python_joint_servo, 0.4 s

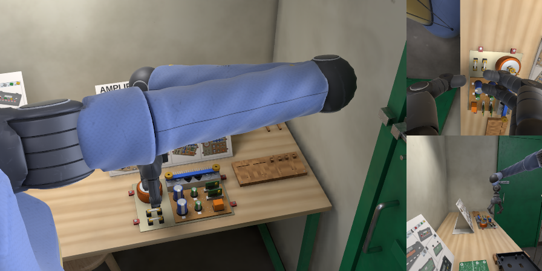R joints 60 83 -84 141 -78 -21 148, 378 -437 133, 0 0 -100, 100 -5 0, 30, tips 0 -27 159, 15 26 160, -15 26 160. Torso joints 831. Base. Camera -591 -313 1180, 73 -21 -65, -27 -96 -1
arm.servo_j([1.051, 1.449, -1.459, 2.459, -1.362, -0.360, 2.591])
arm.gripper.move(0.030)
arm.move_thumb(0.000, -0.027, 0.159)
arm.move_index(0.015, 0.026, 0.160)
arm.move_middle(-0.015, 0.026, 0.160)
torso.move(0.831)
base.move(0.000, 0.000, 0.000)

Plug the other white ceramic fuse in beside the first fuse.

finish()
